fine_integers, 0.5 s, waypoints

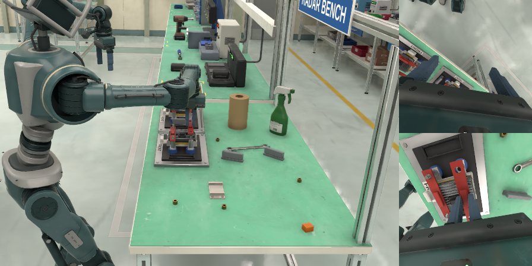R 551 -77 974, 1 0 -100, 86 -50 1, 13. L 328 256 1162, 0 0 -100, 0 100 0, 110. Base. Camera -308 -1458 1619, 50 77 -39, 84 -54 3
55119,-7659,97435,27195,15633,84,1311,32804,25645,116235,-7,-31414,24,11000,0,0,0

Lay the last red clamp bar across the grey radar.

55185,-7779,95737,27124,15683,57,16,32807,25630,116235,-7,-31413,21,11000,-5,2,-1
